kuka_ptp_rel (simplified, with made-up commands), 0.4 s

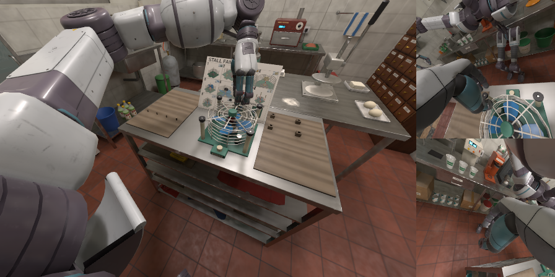R joints 167 53 -136 89 -46 115 32, 620 -439 284, 0 0 -100, -100 9 0, 36, tips 21 30 153, 30 86 155, 6 86 155. L joints 140 61 -99 98 137 -97 -90, 618 307 253, 0 0 -100, 66 75 0, 35, tips 21 -30 154, 30 -85 155, 6 -86 154. Torso joints 363. Base. Head 45 45. Camera 215 58 496, 50 50 -70, 71 -71 0

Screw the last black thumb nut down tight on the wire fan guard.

END
